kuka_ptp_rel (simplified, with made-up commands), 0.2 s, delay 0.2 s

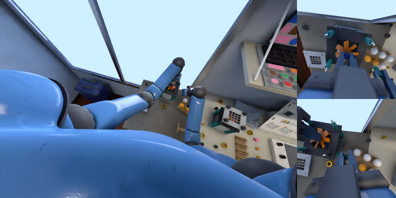R joints -6 4 114 4 -89 -8, 549 -149 197, 49 13 -86, 25 -97 0, 15. L joints -25 40 63 0 -103 18, 605 -33 190, 0 0 -100, -13 -99 0, 17. Torso joints 766. Base. Camera 91 17 871, 43 12 -89, 28 -96 0

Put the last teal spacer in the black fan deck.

R: GRIP(0.0)
L: PTP_REL {A1 -0.09, A2 -0.13, A3 0.09, A4 -0.01, A5 0.05, A6 0.09}
L: GRIP(0.3)
